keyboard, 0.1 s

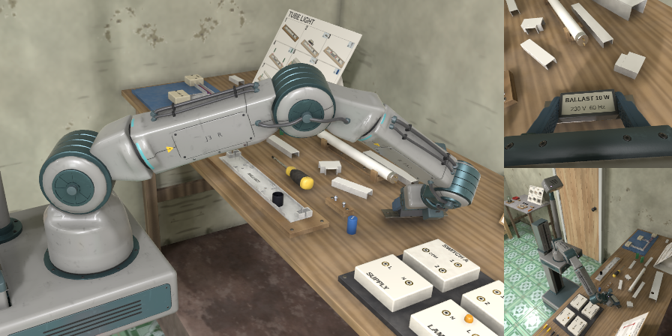R 364 643 1126, -6 64 77, 100 0 8, 76. Base. Camera 1528, 0 44 90, 100 -1 0

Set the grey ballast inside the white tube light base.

> a11 r10 w9 k1 e1 x10
